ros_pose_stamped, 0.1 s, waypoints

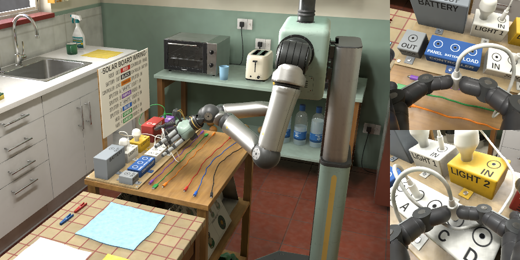R 667 -85 71, 77 49 -41, 52 -85 -3, 5, tips 0 -14 130, 23 77 145, 0 9 131, -23 78 145. L 574 135 151, 79 6 -61, 7 -100 -1, 6, tips 0 14 128, 23 -78 145, 0 -10 132, -23 -82 144. Base. Camera -29 1867 947, 25 -89 -37, -96 -27 1
right_pose: {position: {x: 0.6670, y: -0.0849, z: 0.0707}, orientation: {x: -0.809, y: -0.219, z: -0.521, w: 0.161}}
right_gripper: {position: 0.0054}
right_thumb: {thumb_x: 0.0000, thumb_y: -0.0139, thumb_z: 0.1296}
right_index: {index_x: 0.0230, index_y: 0.0775, index_z: 0.1449}
right_middle: {middle_x: 0.0000, middle_y: 0.0092, middle_z: 0.1312}
right_ring: {ring_x: -0.0230, ring_y: 0.0779, ring_z: 0.1452}
left_pose: {position: {x: 0.5741, y: 0.1347, z: 0.1508}, orientation: {x: -0.896, y: -0.030, z: -0.442, w: 0.019}}
left_gripper: {position: 0.0055}
left_thumb: {thumb_x: 0.0000, thumb_y: 0.0136, thumb_z: 0.1285}
left_index: {index_x: 0.0230, index_y: -0.0778, index_z: 0.1449}
left_middle: {middle_x: 0.0000, middle_y: -0.0096, middle_z: 0.1318}
left_ring: {ring_x: -0.0230, ring_y: -0.0822, ring_z: 0.1437}
base: {forward: 0.0000, left: 0.0000, turn_left: 0.000}

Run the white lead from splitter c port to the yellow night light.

right_pose: {position: {x: 0.6668, y: -0.0850, z: 0.0694}, orientation: {x: -0.811, y: -0.220, z: -0.518, w: 0.158}}
right_gripper: {position: 0.0000}
right_thumb: {thumb_x: 0.0000, thumb_y: -0.0049, thumb_z: 0.1246}
right_index: {index_x: 0.0230, index_y: 0.0772, index_z: 0.1456}
right_middle: {middle_x: 0.0000, middle_y: -0.0048, middle_z: 0.1232}
right_ring: {ring_x: -0.0230, ring_y: 0.0768, ring_z: 0.1452}
left_pose: {position: {x: 0.5743, y: 0.1347, z: 0.1506}, orientation: {x: -0.896, y: -0.030, z: -0.442, w: 0.019}}
left_gripper: {position: 0.0000}
left_thumb: {thumb_x: 0.0000, thumb_y: 0.0070, thumb_z: 0.1245}
left_index: {index_x: 0.0230, index_y: -0.0785, index_z: 0.1448}
left_middle: {middle_x: 0.0000, middle_y: 0.0004, middle_z: 0.1265}
left_ring: {ring_x: -0.0230, ring_y: -0.0818, ring_z: 0.1439}
base: {forward: 0.0000, left: -0.0006, turn_left: 0.000}
